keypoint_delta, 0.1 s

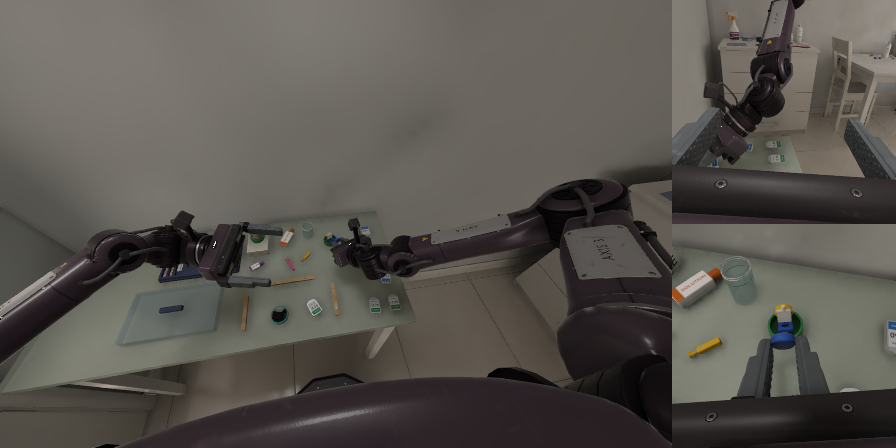R 10 595 420, -39 61 70, 87 0 49, 19. L -134 396 249, 100 7 -4, -4 2 -100, 110. Base. Head -9 50. Camera 668, 0 77 64, 100 0 0

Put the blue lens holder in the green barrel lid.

R493508515516501509482501491 L500500500 B500500500
